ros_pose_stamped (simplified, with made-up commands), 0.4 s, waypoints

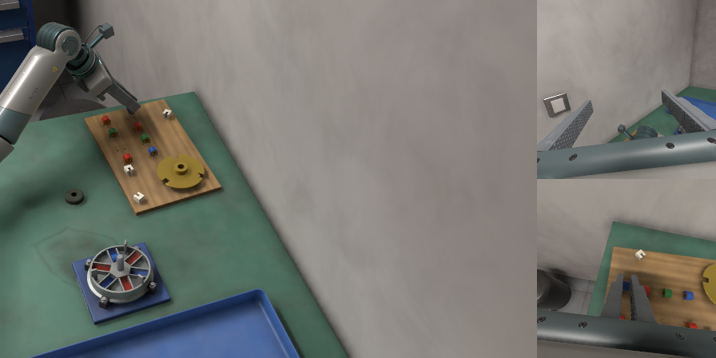R 740 -169 56, 59 -12 -80, -20 -98 0, 13. L 560 -10 463, 55 -83 -7, -83 -55 6, 128. Camera 18 -1344 1222, 51 49 -71, 77 -63 12
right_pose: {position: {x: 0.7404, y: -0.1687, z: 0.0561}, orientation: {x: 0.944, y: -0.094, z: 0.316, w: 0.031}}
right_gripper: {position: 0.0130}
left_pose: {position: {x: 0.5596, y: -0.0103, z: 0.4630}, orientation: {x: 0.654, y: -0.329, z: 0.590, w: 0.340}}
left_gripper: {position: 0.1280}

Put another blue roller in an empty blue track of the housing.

right_pose: {position: {x: 0.7211, y: -0.2060, z: 0.1039}, orientation: {x: 0.934, y: -0.192, z: 0.295, w: 0.068}}
right_gripper: {position: 0.0081}
left_pose: {position: {x: 0.5593, y: -0.0101, z: 0.4631}, orientation: {x: 0.654, y: -0.329, z: 0.590, w: 0.340}}
